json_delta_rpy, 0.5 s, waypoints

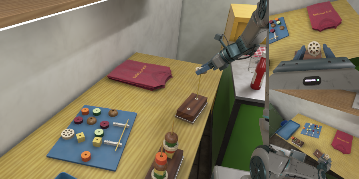R 217 -573 206, 66 -26 -70, -37 -93 -1, 63. Base. Camera 312 374 657, 20 -82 -53, -97 -23 0

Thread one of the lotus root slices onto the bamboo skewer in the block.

{"arm": {"position": {"x": 2.3, "y": -1.3, "z": 13.7}, "rotation": {"roll": -1.9, "pitch": -4.8, "yaw": 0.1}}, "base": {"forward": -0.3, "left": 0.0, "turn_left": 0.0}}
